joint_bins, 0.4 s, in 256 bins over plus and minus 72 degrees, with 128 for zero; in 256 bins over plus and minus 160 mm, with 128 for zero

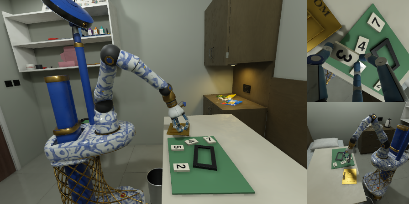R joints 70 36 62 121 -63 34 123, 503 -152 98, 33 -9 -94, -2 -100 9, 50, tips 0 -74 148, 12 4 146, -12 4 146. Torso joints 521. Base. Camera 225 -896 462, 15 96 -24, 98 -17 -8

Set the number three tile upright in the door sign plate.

116 151 141 114 134 151 74 64 128 128 128 128 128 128 128 128 128 128 128 128 128
